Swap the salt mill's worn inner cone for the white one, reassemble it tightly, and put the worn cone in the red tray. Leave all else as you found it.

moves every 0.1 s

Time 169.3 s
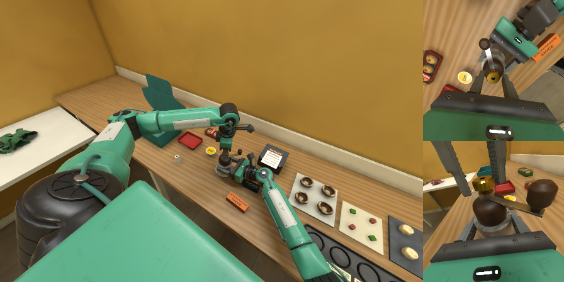C544 R514663375422526557559500580073e572643251 L517643373500600500471500404040e423594364 E537544

L500499498500558501500
L500498498500558501500
L501498498500558500500
L500499499500558500500
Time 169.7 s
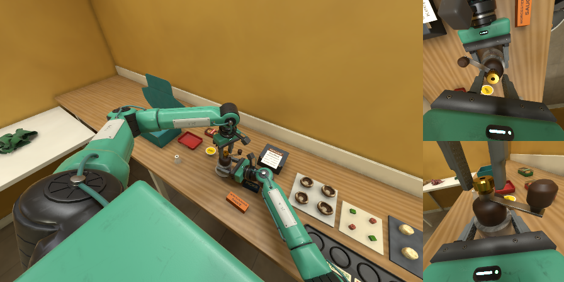C544 R514663375422526557559500580073e572643251 L516643373500600500409500458040e423591365 E537544

L500499499500558500500
L500499498500558500500
L500498498500558500500
L500498498500558500500
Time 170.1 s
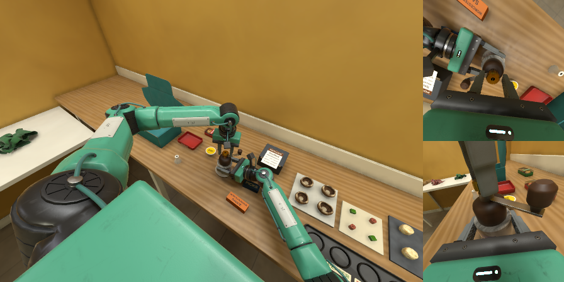C544 R514663375422526557559500580073e572643251 L516643373500600500408500538040e423588365 E537544

L501499498500556501500
L500499498501548501500
L501498498501535500480
L500499498500508500500
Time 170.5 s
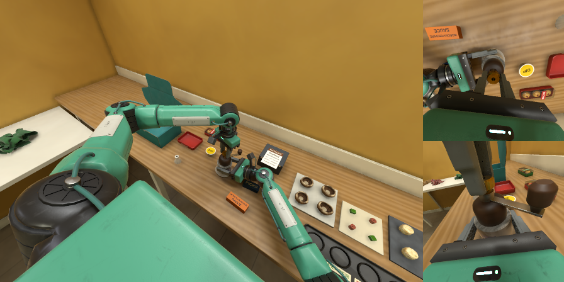C544 R514663375422526557559500580073e572643251 L516643373500600500445500584028e423587366 E537544

L500499498500481500500
L500499498500459500500
L500499498500448500500e501502500
L500499498500443499490
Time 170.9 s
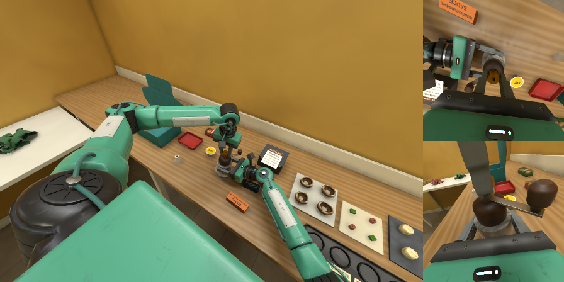C544 R514663375422526557559500580073e572643251 L516643373499600500408499539028e423587366 E537544

L500499498500442499500
L500499499500441499500
L500499499500442499500
L500499499500442499500
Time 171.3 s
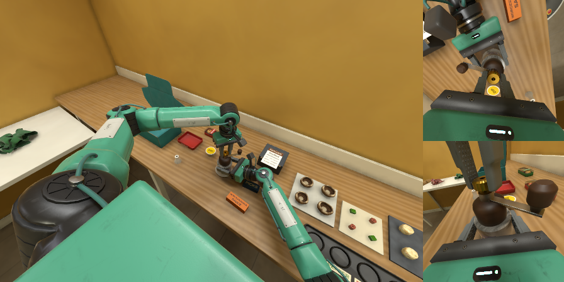C544 R514662375422526557559500581073e572643252 L516643373500600500409500458028e423590365 E537544

L500499499501442500500
L500499499501442500500
L499499499501442499500
L499499499501442499500
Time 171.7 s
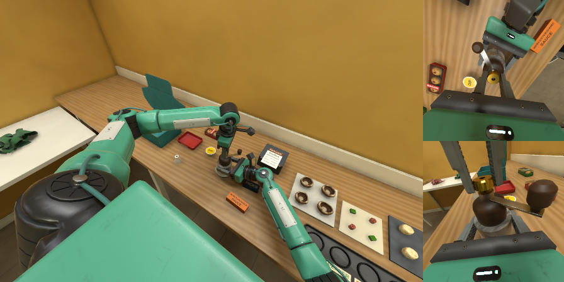C544 R513662375422526557559500581073e572643252 L516643373500600499470499404028e423593364 E537544

L499499499501442500500
L499499499501442500500
L499499499501442500500
L499499498501441500500
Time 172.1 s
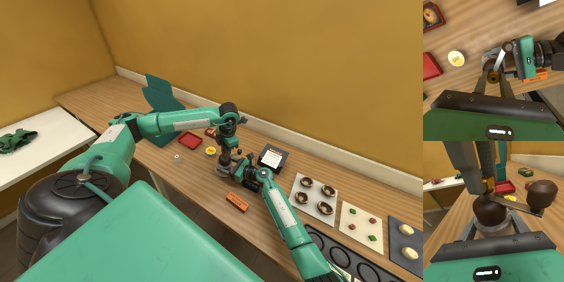C544 R513662375422526557559500581073e572643252 L516643373500600499551499414028e423596363 E537544

L499499498501441500500
L499499498501442501500
L500499498500442501500
L500499498500442500500
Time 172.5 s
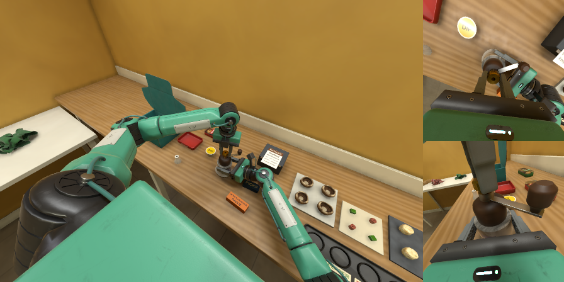C544 R514662375422525557559500581073e572643251 L517643373500600499598500480028e424600362 E537544

L499499498501442500500
L499498498501442500500
L500498498500442500500
L500498498500442500500e505509497
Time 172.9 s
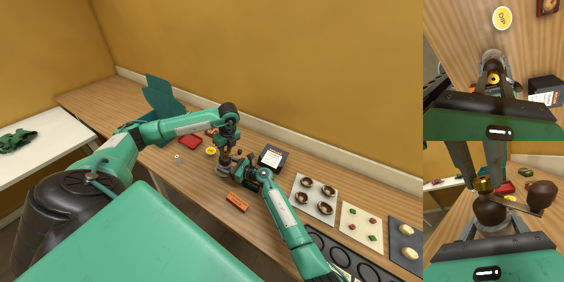C544 R514662375422526557559500581073e572643251 L516643373500600500581500559028e425605360 E537544

L500498498500446500500
L500498498500465500500
hold
hold
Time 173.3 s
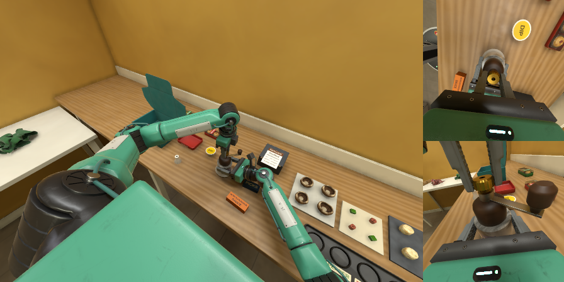C544 R514662375422526557559500581073e572643251 L516643373500600500550500586028e426607359 E537544

hold
L500498498500523501513
L500498498500546501500
L500499498500557500500
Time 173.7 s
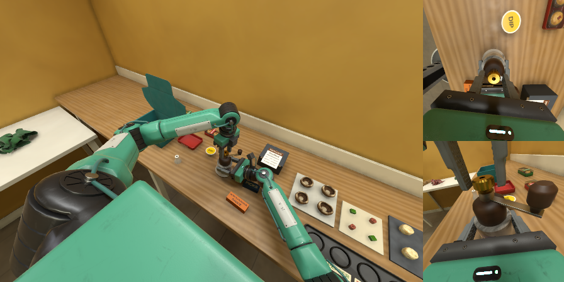C544 R514663375422526557559500580073e572643251 L516643373500600500581501559041e425605360 E537544

L500499498500558500500
L500499498501558501500
L501498499501558500500
L501499498500558500500
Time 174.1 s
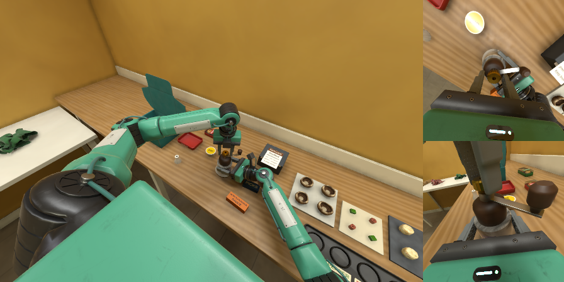C544 R514663375422526557559500580073e572643251 L516643373500600500598500480041e424601361 E537544

L500499498500558500500
L500499498500558501500
L500498499500558501500
L500499498500558501500
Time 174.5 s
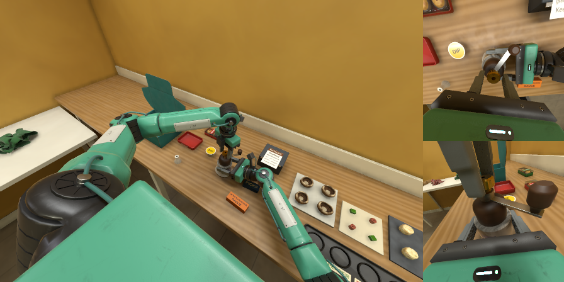C544 R514663375422526557559500580073e572643251 L516643373499600500551500414041e424597363 E537544

L500498498500557500500
L500499498500558500500
L500498498500558500500
L500499498500558500500
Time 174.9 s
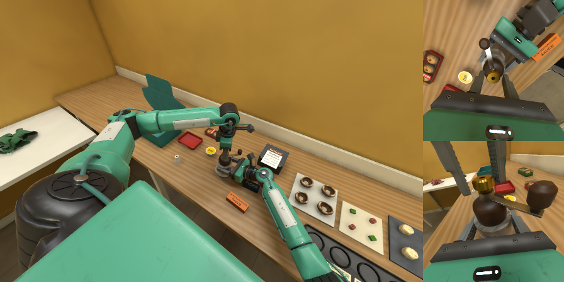C544 R514663375422526557559500580073e572643251 L516643373500600500471500404041e423593364 E537544

L500499498500558501500
L500499499500558501500
L500498498500558500500
L500498498500558500500
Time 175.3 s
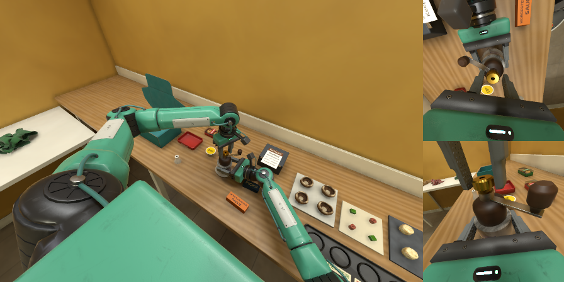C544 R514663375422526557559500580073e572643251 L516643373500600500409500458041e423591365 E537544

L500499498500558500500
L501499498500558501500
L501498498500558501500
L501498498500558500500
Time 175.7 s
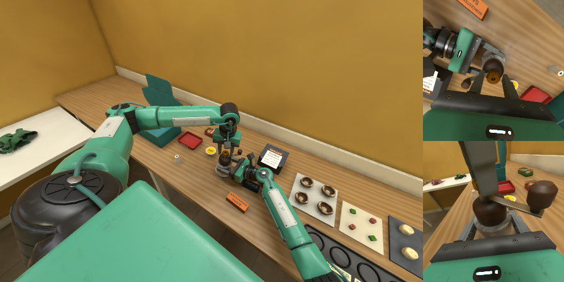C544 R514663375422526557559500580073e572643251 L517643373500600500408500539041e423588365 E537544

L500499498500556500500
L500499498500548500500
L500499498500535500480
L500499499500508500500
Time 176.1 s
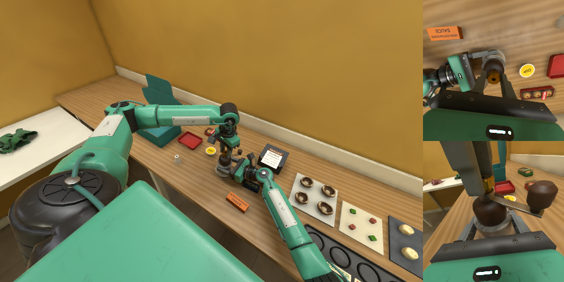C544 R514663375422526557559500580073e572643251 L516643373500600500446500584029e423586366 E537544

L500499499501481500500
L500499498501459500500
L500498498500447500500e502502500
L500498499500443500500
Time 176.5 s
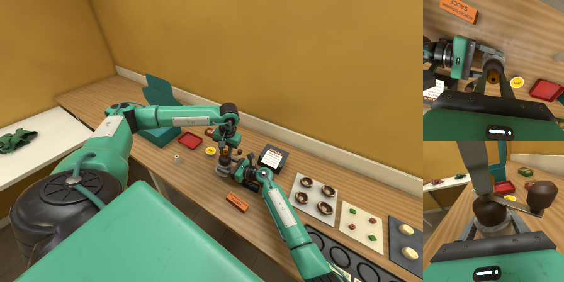C544 R514663375422526557559500581073e572643252 L516643373500600500408500538029e423587366 E537544

L500498499500442500490
L500498499500442500500
L499498499500442500500
L499498499500442500500
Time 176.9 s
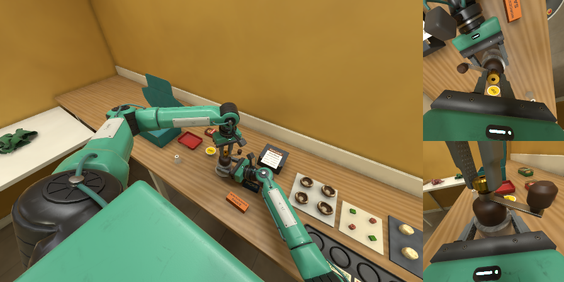C544 R513662375422526557559500581073e572643252 L516643373500600500409500458029e423590365 E537544

L499498499500441500500
L499498499500441500500
L499498499500442500500
L499498498500442500500
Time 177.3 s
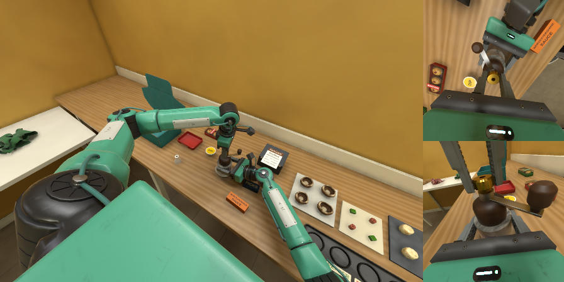C544 R513662375422526557559500581073e572643252 L517643373500600500470500404029e423593364 E537544

L499499498500442500500
L499499498500442500500
L499498498500442500500
L499498498500442500500
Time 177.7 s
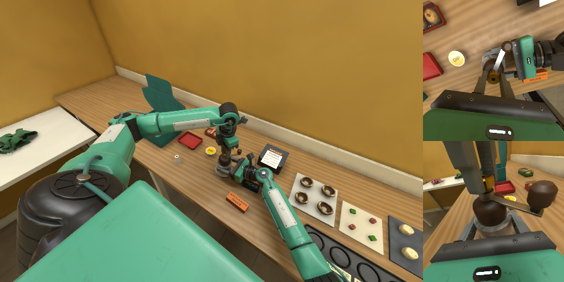C544 R513662375422526557559499581073e572643251 L516643373500600500551500414029e423596363 E537544

R501498498 L499498498500441500500
L500498498500442500500
L500498498500442500500
L500498498500442500500
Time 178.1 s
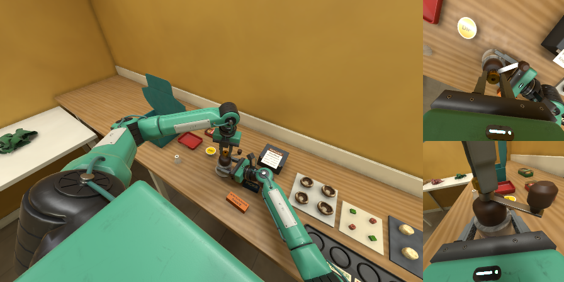C544 R514662375422525557559499581073e572643251 L517643373500600500598500480029e424600362 E537544

L500498498500442500500
L500498498501442500500
L500498498501442500500e503508497
L500498498500442500500
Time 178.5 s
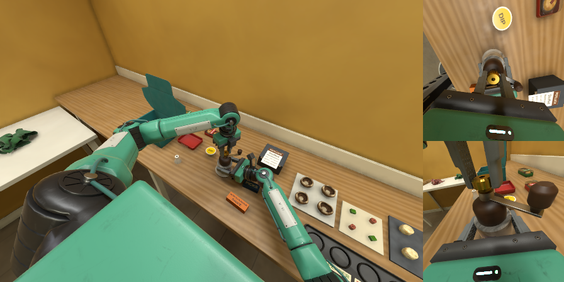C544 R514663375422526557559500581073e572643251 L516643373500600500581500559029e425604360 E537544

L500498498500446499500
L500498498501465500500
L500498498501486500500
hold
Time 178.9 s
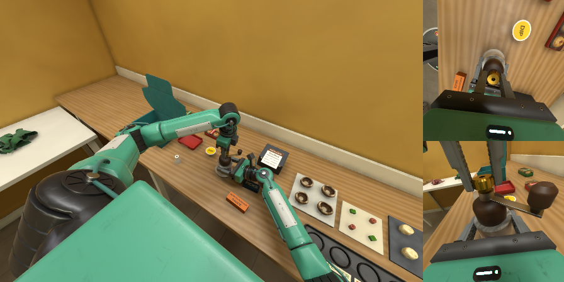C544 R514663375422526557559500581073e572643251 L516643373500600500550500587029e426607359 E537544

L500498499
L500498499500504500512
L501498499500523500500
L500498498501544500500
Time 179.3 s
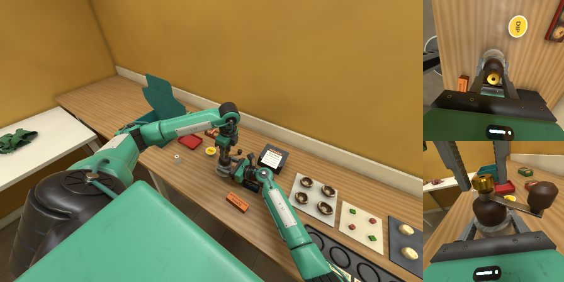C544 R514663375422526557559500580073e572643251 L516643373500600499567501574041e426606359 E537544

L500499498501556500500
L500499498500558501500
L500499498500558501500
L500498498500558500500
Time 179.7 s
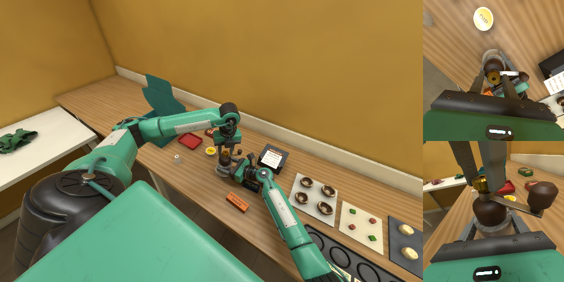C544 R514663375422526557559500580073e572643251 L516643373499600500600501500041e424601361 E537544

L500498498500558500500
L500498498500558500500
L500499498500558500500
L500499498500558500500
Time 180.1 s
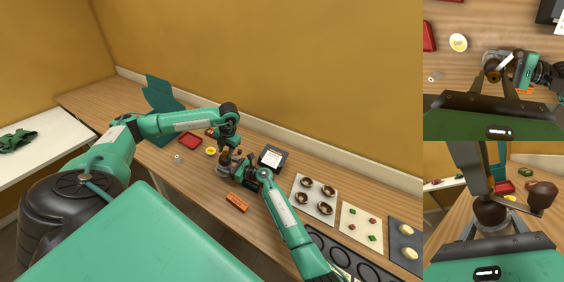C544 R514663375422526557559500580073e572643251 L516643373500600500568500426041e423597363 E537544

L500499498500558501500
L500498498500558501500
L501499498500558500500
L501499498500558500500
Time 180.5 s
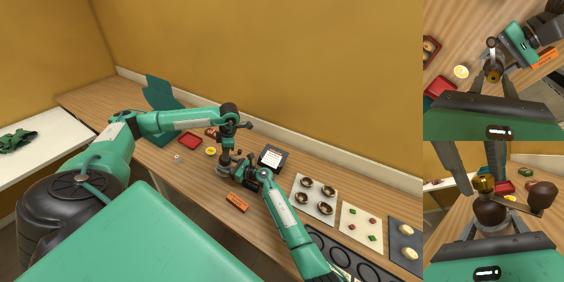C544 R514663375422526557559500580073e572643251 L516643373500600500491500400041e423594364 E537544

L500499498500558500500
L500498498500558500500
L500498499500558500500
L500499498500558501500
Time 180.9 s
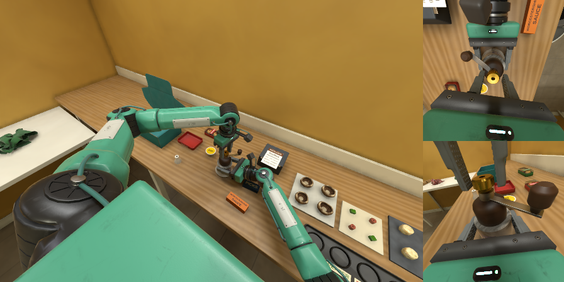C544 R514663375422526557559500580073e572643251 L516643373500600500420500440041e423591365 E537544

L500499498500557501500
L500499498500558500500
L500498499500558500500
L500498498500558500500
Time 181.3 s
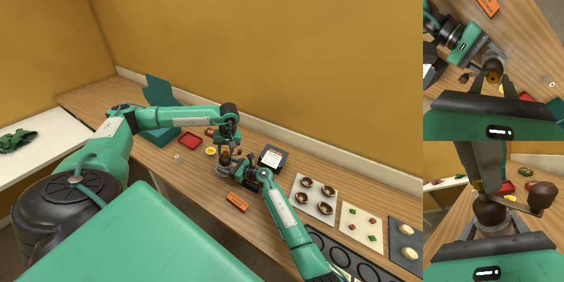C544 R514663375422526557559500580073e572643251 L516643373500600500402500518041e423589365 E537544

L500499498500558500500
L500499498500556500500
L500498498500548501500
L500498498500535501480
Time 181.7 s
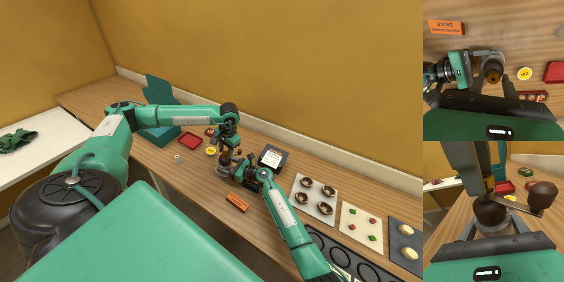C544 R514663375422526557559500580073e572643251 L516643373499600500440500580040e423586366 E537544

L500499498500508500500
L500499499501481500500
L500499498501459500500
L500499499500447500500e501503500
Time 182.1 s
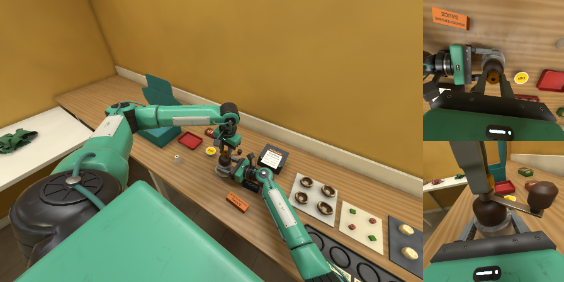C544 R514663375422526557559500581073e572643252 L516643372500600500417500556029e423587366 E537544

L500499499500443499500
L500499499501442500500
L500499499501442500500
L500499499501442500500
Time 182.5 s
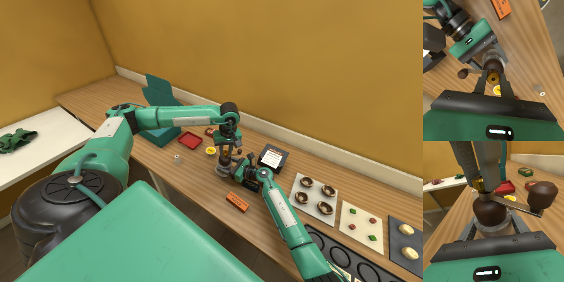C544 R514662375422526557559500581073e572643252 L517642372500600499403500477029e423589365 E537544

L499499499501442500500
L499499499501442500500
L499499499501442500500
L499499499500442500500
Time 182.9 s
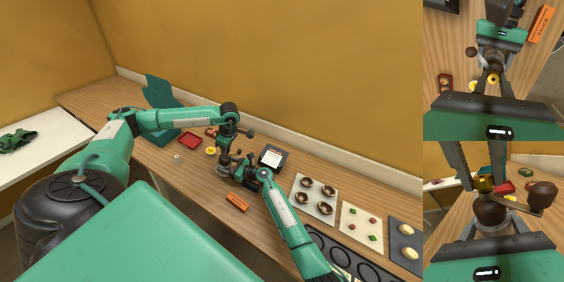C544 R513662375422526557559500581073e572643252 L517642373500600500451500413029e423591365 E537544

L499499499500441500500
L499499499501442500500
L499499498501442500500
L499499498500442500500
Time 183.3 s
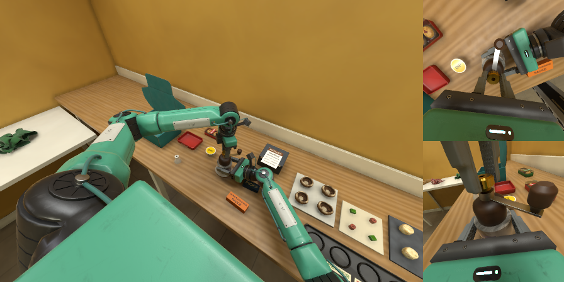C544 R513662375422526557559499581073e572643251 L517642373501600500532500405029e423595363 E537544

L499499499500442500500
L499499498500442501500
L499499498500442501500
L499499498501442500500
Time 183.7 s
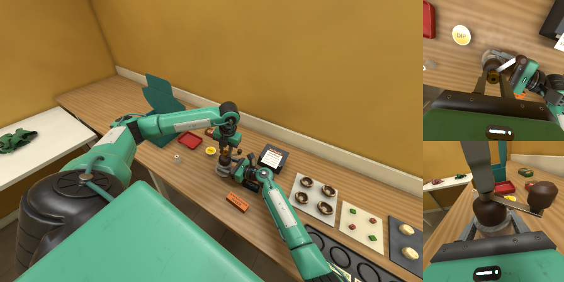C544 R514662375422526557559500581073e572643251 L517642373500600500592500460029e424598362 E537544

L499498498501441500500e504506498
L499498498500442500500
L500498498500442500500
L500498498500442500500
